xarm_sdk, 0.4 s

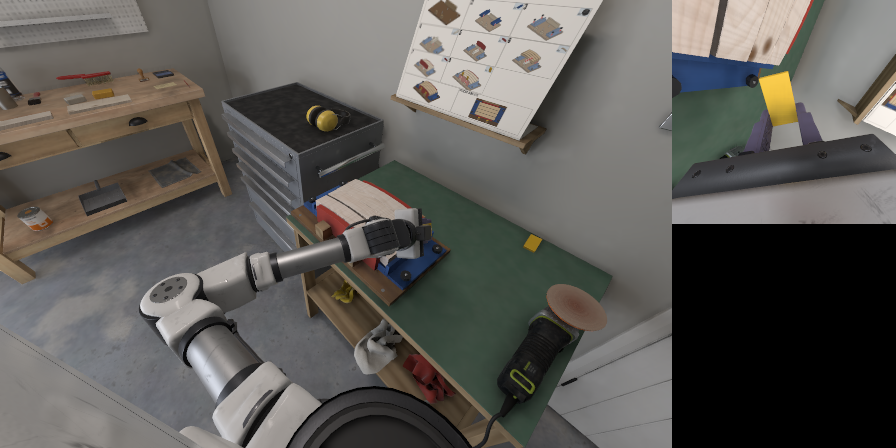R 768 -10 173, 78 -40 -48, 61 31 73, 33. Base. Head 22 45. Camera 246 31 663, 66 27 -71, 37 -93 0
arm.set_servo_cartesian([768.1, -9.8, 172.9, 123.8, 29.3, 80.5])
arm.set_gripper_position(255)
base.move(0.0, 0.0, 0.0)
head.move(22.0, 44.9)

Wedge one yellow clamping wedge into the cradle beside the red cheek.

arm.set_servo_cartesian([752.1, 48.4, 175.3, 120.6, 45.5, 85.2])
arm.set_gripper_position(2)
base.move(0.0, 0.1, 0.0)
head.move(21.9, 44.9)
